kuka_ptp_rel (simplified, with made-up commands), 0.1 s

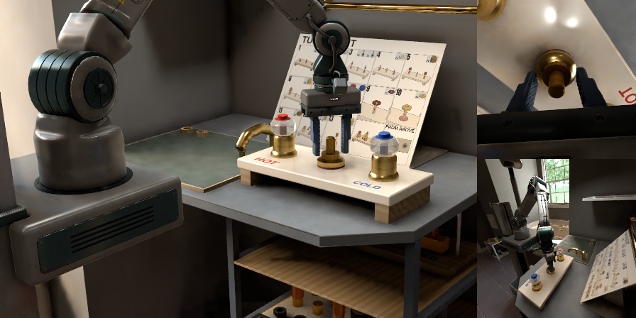R joints -9 43 -40 105 38 46 77, 531 -175 97, 0 0 -100, -79 61 0, 48. Torso joints 568. Base. Camera -557 -961 496, 69 66 -30, 68 -73 -4

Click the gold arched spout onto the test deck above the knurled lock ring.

PTP_REL {A1 -0.69, A2 -1.32, A3 0.01, A4 -0.32, A5 -1.42, A6 0.73, A7 -1.24}
GRIP(54.5)
